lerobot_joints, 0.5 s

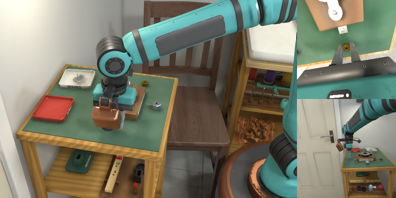R joints -13 6 102 0 72 -70, 692 140 872, 0 0 -100, -99 13 0, 20. Camera 592 865 1523, 1 -79 -61, -100 -4 3
{"j1.pos": -12.5, "j2.pos": 6.2, "j3.pos": 101.9, "j4.pos": 0.0, "j5.pos": 72.0, "j6.pos": -69.9, "grip.pos": 18}

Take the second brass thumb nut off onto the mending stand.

{"j1.pos": -12.6, "j2.pos": 6.5, "j3.pos": 103.2, "j4.pos": 0.0, "j5.pos": 70.1, "j6.pos": -69.2, "grip.pos": 0}
